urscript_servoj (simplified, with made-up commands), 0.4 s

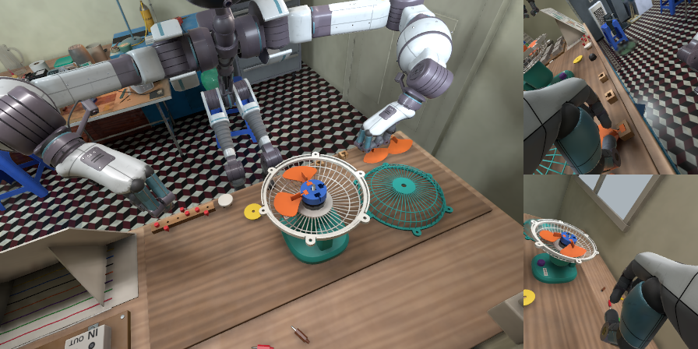R joints 147 68 -94 99 111 -57 -14, 776 -321 1061, 12 12 -98, 70 69 17, 4, tips 25 41 133, 27 76 135, 9 54 93. L joints 131 72 -99 108 122 -66 -63, 639 313 831, 0 0 -100, 0 100 0, 5, tips 24 -40 133, 26 -77 136, 9 -55 93. Torso joints 273. Base. Camera 1143 -180 1454, -67 14 -73, 35 93 -13
right: servoj([2.5585, 1.1855, -1.6379, 1.7323, 1.9301, -1.0027, -0.2430])
right: rq_move(247)
right: set_thumb([0.025, 0.041, 0.133])
right: set_index([0.027, 0.076, 0.135])
right: set_middle([0.009, 0.054, 0.093])
left: servoj([2.2831, 1.2592, -1.7192, 1.8814, 2.1373, -1.1439, -1.0972])
left: rq_move(245)
left: set_thumb([0.024, -0.040, 0.133])
left: set_index([0.026, -0.077, 0.136])
left: set_middle([0.009, -0.055, 0.093])
set_torso([0.273])
set_base([0.000, 0.000, 0.0000])

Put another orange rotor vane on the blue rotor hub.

right: set_thumb([0.025, 0.040, 0.133])
left: servoj([2.2717, 1.2584, -1.7197, 1.8803, 2.1329, -1.1344, -1.1034])
set_base([0.000, 0.000, -0.0003])
